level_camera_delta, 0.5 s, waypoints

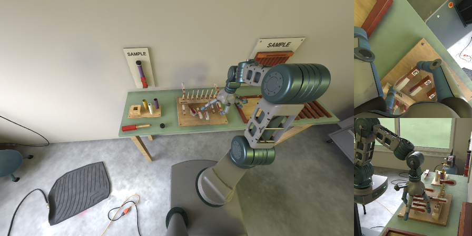R 286 602 482, 0 100 -3, -100 0 -7, 160, tips 0 -126 136, 26 0 160, 0 124 138, -83 0 159. Base. Camera 646, 0 82 57, 100 0 0

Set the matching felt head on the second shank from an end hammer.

R496410491t500500500i490500497m500502498r513500503 B500500500
